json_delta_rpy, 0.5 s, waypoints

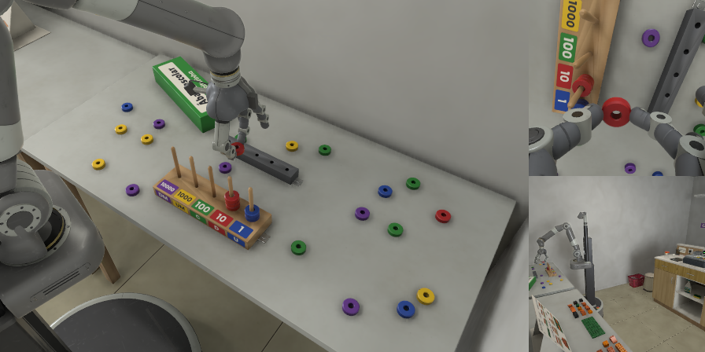R 516 -67 184, 3 -4 -100, 90 44 1, 28, tips 0 -28 175, 30 95 176, 0 24 177, -30 95 176. Base. Camera 94 -692 880, 43 53 -73, 77 -64 -2

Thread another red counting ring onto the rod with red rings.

{"arm": {"position": {"x": -51.5, "y": -39.2, "z": -9.8}, "rotation": {"roll": -0.2, "pitch": 0.4, "yaw": -11.0}, "grip": 0.09, "thumb": {"thumb_x": 0.0, "thumb_y": 17.2, "thumb_z": -5.9}, "index": {"index_x": 0.0, "index_y": 0.1, "index_z": -0.1}, "middle": {"middle_x": 0.0, "middle_y": -23.7, "middle_z": -9.4}, "ring": {"ring_x": 0.0, "ring_y": -0.2, "ring_z": 0.1}}}
